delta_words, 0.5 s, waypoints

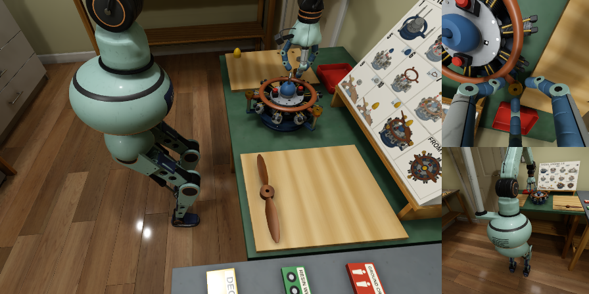R 226 433 715, -1 100 0, 9 0 100, 39, tips 0 -28 146, 24 14 147, -24 14 146. Base. Camera 1342, -3 74 67, 100 4 0

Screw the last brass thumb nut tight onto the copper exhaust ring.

R down 4 away 1 ccw 67 close 23t500511500i489494499m510494500 B500500500
